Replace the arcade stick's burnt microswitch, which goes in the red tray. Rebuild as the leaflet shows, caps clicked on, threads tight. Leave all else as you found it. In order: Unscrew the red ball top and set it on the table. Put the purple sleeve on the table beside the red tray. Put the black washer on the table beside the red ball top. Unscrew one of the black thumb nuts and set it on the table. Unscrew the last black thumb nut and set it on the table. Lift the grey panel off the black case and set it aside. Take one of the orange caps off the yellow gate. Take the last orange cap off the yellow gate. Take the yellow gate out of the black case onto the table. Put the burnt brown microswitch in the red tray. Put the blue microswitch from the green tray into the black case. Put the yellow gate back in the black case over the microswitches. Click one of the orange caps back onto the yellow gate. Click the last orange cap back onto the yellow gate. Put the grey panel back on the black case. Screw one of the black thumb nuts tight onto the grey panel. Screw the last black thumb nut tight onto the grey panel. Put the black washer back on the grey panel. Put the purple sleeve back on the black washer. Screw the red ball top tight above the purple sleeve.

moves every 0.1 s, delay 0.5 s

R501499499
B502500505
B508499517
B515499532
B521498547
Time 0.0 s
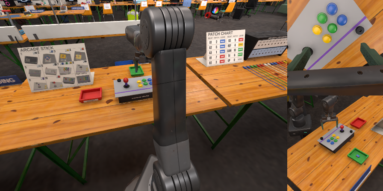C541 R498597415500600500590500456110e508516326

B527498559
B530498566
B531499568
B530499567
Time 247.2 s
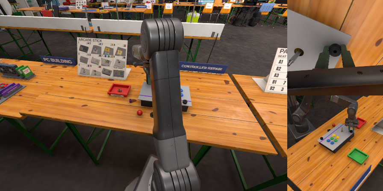C541 R504623423500600500490500599025e508524339

R501499498500555500500
R501499497500555500500
R501499497500554500500
R501499497500554500500
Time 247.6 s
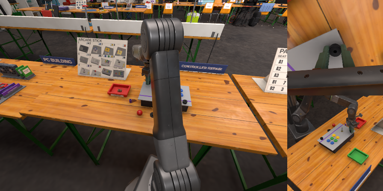C541 R504623423500600500566500575025e508524339

R501499499500554500500
R501499499500554500500
R501499499500554500500
R501499499500554500500
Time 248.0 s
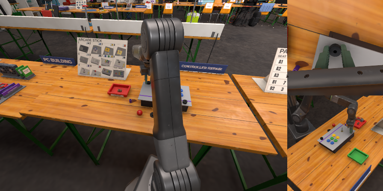C541 R504623423500600500600500502024e508524339

R501499499500555500500
R501499498500555500500
R502499498500554500500
R502499498500550500515
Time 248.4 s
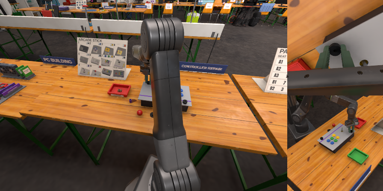C541 R504623423500600500570500428023e508524339

R502499498500533500512
R502499498500514500500
R502499498500504500500
hold
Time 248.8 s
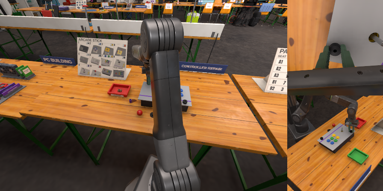C541 R504623423500600500494500400023e507524339

R500499498
hold
hold
hold
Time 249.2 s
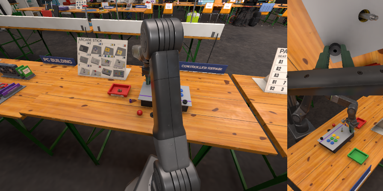C541 R504623423500600500455500411032e508524339

R500499499500477500500
R500499499500454500500
R500499499500446500500
R501499499500446500500
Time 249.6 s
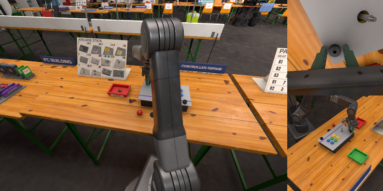C541 R504623423500600500455500411035e507524339

R501499499500446500500
R501499499500446500500
R500499499500446500500
R500499499500446500500
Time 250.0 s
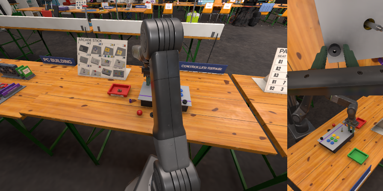C541 R504623423500600500497500400035e507524339

R500499499500446500500
R501499498500446500500
R501499498500446500500
R500499499500446500500
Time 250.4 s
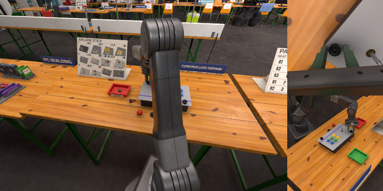C541 R504623423500600500571500430035e507524339

R500499499500446500500
R500499499500446500500
R501499499500446500500
R501499499500446500500
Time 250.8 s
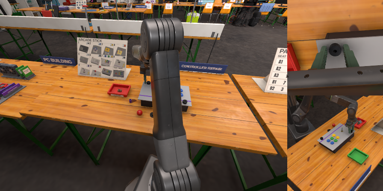C541 R504623423500600500600500505035e507524339

R500499498500446500500
R500499498501446500500
R500499499501445500500
R501499499500445500500
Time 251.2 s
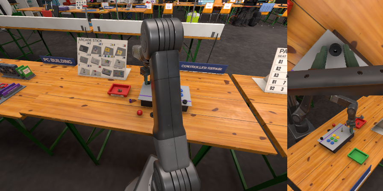C541 R504623423500600500564500576035e507524339

R501499499500446500500
R501499499500446500500
R500499498500446500500
R500499499501450500480
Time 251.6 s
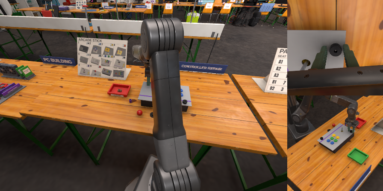C541 R504623423500600500488500599035e507524339

R500499499501467500500
R501499498500486500500
hold
hold
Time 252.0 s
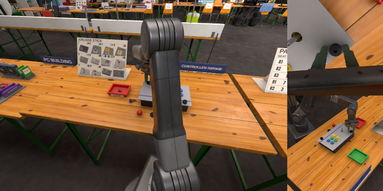C541 R504623423500600500418500558035e507524339

hold
hold
hold
R501499499500521500500
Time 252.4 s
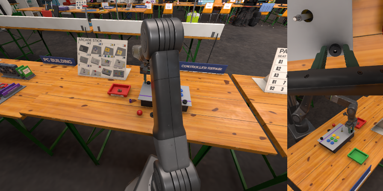C541 R504623423500600500402500521025e507524339

R501499499500542500500
R501499499500549500500
R501499499500550500500
R501499499500551500500
R501499499500551500500
R501499498500550500500
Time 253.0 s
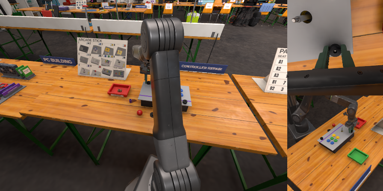C541 R504623423500600500409500541025e508524339

R502499498500550500500
R502499498500551500500
R502499498500551500500
R502499498500550500500
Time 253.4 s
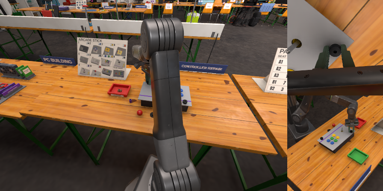C541 R504623423500600500462500592025e507524339

R502499498500550500500
R501499497500551500500
R501499497500551500500
R501499497500550500500
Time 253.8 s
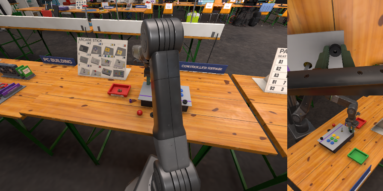C541 R504623423500600500536500593025e508524339

R501499497499550500500
R501499497499551500500
R501499497500551500500
R501499497500550500500
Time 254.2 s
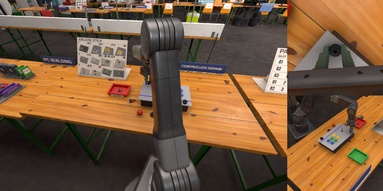C541 R504623423500600501590500543025e508524339

R500499497500550501500
R500499497500551501500
R500499497500549501500
R500499497499540501500
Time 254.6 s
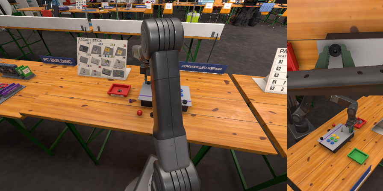C541 R504623423500600500595500469025e507524339

R500499498500532501500
R500499498500528500500
R500499498500526500500
R500499498500526500500
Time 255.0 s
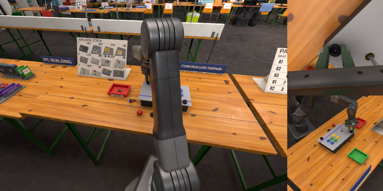C541 R504623423500600501548500412025e507524339

R500499498500527500500
R500499498500527500500
R500499498500524500500
R500499498500515500500
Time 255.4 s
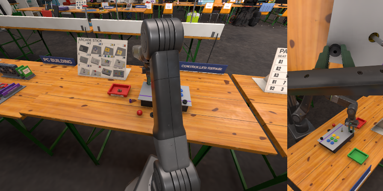C541 R504623423500600500502500400025e507524339

R500499498500506500500
hold
hold
R500499498500508501500
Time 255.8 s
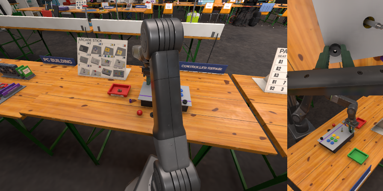C541 R504623423500600500463500407023e507524339

R500499498500516501500
R500499498500519500500
R500499498500518500500
R500499498500511500500
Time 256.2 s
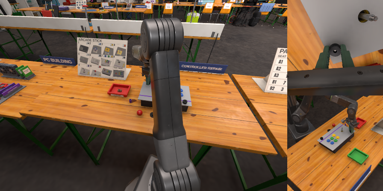C541 R504623423500600500455500411023e507524339

hold
hold
R500499498500502500515
hold
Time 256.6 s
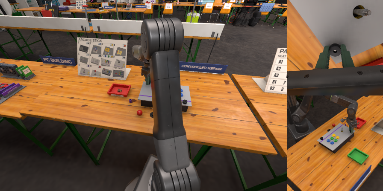C541 R504623423500600500437500422023e507524339

hold
hold
R501497499
R501488499
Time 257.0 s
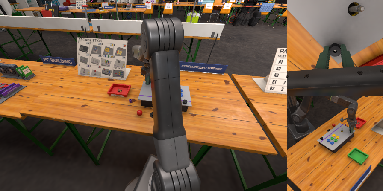C541 R504623423500600500433500426023e507524339

R500478498500499500500
R496480491500494500500
R491487481500488500503
R485494469500480500500
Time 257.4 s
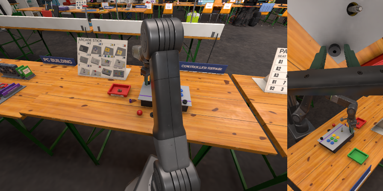C541 R504623423500600500432500427038e507524339

R481497459500473500500
R484499451500467500500
R490499448500464500495
R498500447500463500500
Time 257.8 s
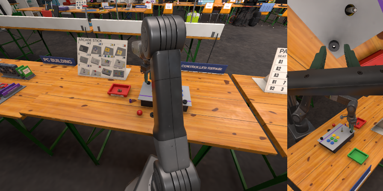C541 R502616420500600500437500423038e508520333

R505500447499463500500
R514500449499463500500
R522500452500464500500
R527501456500467500500
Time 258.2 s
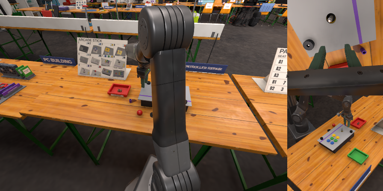C541 R496615402500600501475501403041e508513318

R528504462499471500500
R521514475499480500500
R512523486499490500500
R505526495499496500500
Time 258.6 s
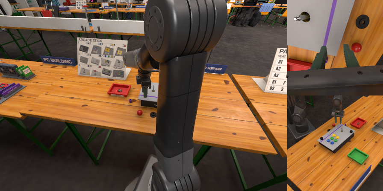C541 R499615380500600501531501405036e514507300

R502523498
R501513500
R500504500
hold
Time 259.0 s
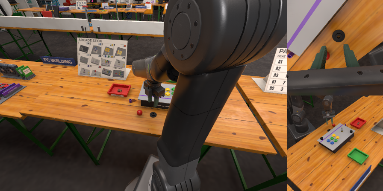C541 R509620366500600501564501423036e517506293

hold
hold
hold
hold
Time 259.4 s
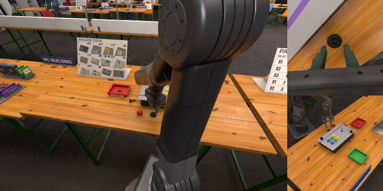C541 R510628365500600500565500424036e516507297

R500500501
hold
R501500500
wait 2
R500508499
R500516499
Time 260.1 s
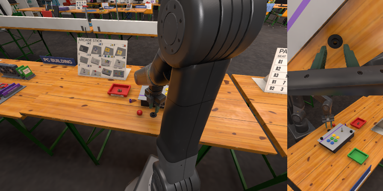C541 R510628366500600500565500424036e516507298

R500518499
R500515499
R500512500
R501510500
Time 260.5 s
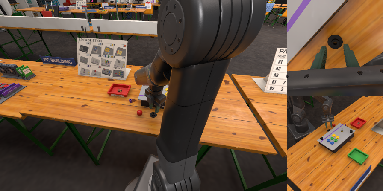C541 R510629366500600500565500424036e516507299

R501505499
hold
hold
R500500500500500500477
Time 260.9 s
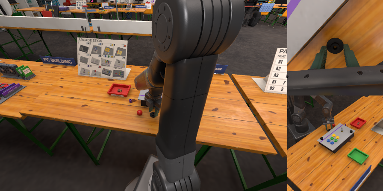C541 R510636365500600500565500424036e514508304

hold
hold
hold
hold
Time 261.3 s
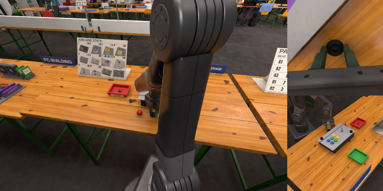C541 R510637365500600500565500424036e513508305

hold
R501500499500500500491
hold
hold
hold
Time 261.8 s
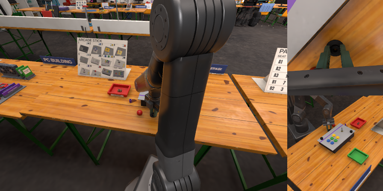C541 R510638365500600500565500424021e513509306

R500487499
R500473500
R501461501
R502455506
R503456518
R504462531
R505472542
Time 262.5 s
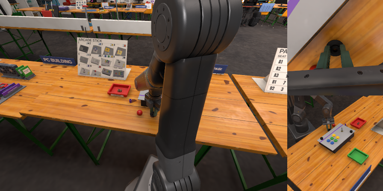C541 R510632365500600500565500424021e515507301

R506480548
R507484550
R507486549
R507490545
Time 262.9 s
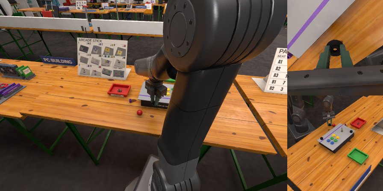C541 R511613373500600500565500424021e517506295

R506495538
R503506524
R502514511
R501510503
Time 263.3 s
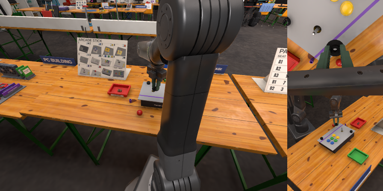C541 R513605394500600499565500424021e515510310

R501502499501500500500
hold
R500499499
R500500499
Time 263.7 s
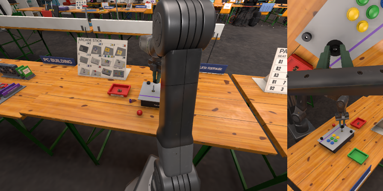C541 R515608406500600499565500424021e514513321

R499500498
R497500496
R496501495
R496501495
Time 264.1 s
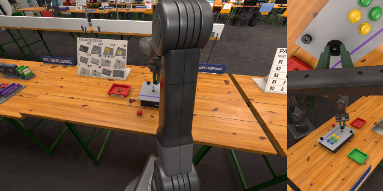C541 R515608406500600500565500424021e514513321

R496501495
R496501495
R497502496
R498502496
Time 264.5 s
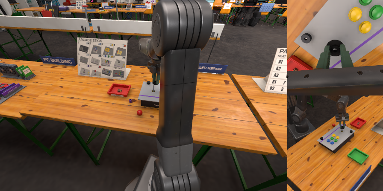C541 R514609405500600500565500424021e514513320

R498503497
R498504497
R500505498
R501505499
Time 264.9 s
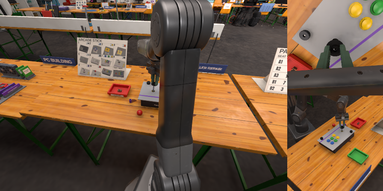C541 R512610404500600500565500424021e513513319

R501505499
R500505499
R500505499
R500505499
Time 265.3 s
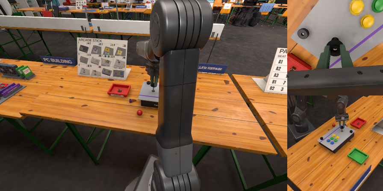C541 R511612403500600500565500424021e513513319

R501505499
R501505499
R501505499
R500505499
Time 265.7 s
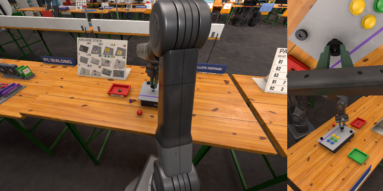C541 R511614403500600500565500424021e513513320

R500505499
R500504499
R501504499
R501505499
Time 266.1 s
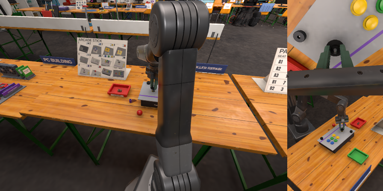C541 R511617403500600500565500424021e513514322

R500505499
R500505499
R501505499
R501505499
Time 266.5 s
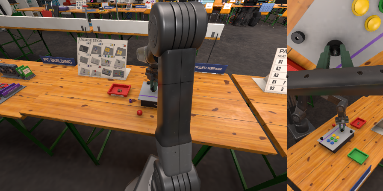C541 R511619403500600500565500424021e512514323

R500503499
R500501499
hold
hold
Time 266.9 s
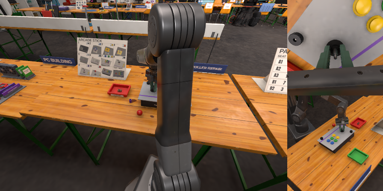C541 R511622403500600500565500424021e512515324

R500501499500500500515
hold
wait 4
R501495499
R501485499
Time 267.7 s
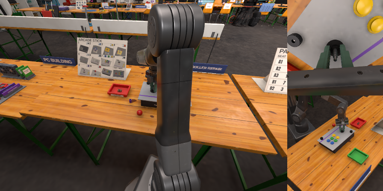C541 R511623403500600500565500424021e512515324

R501475499
R500470499
R497473498500500500494
R491479496500499500500
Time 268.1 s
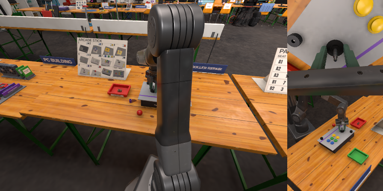C541 R511623403500600500565500424036e512515324

R480487493500497500500
R467495489500494500504
R458502486500493500500
R455508485500493500500
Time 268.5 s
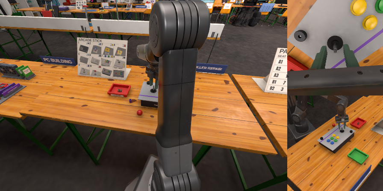C541 R511612403500600500565500424036e513513319

R454513486500492500500
R456518487500492501500
R463522488500494501500
R474525491500496501500
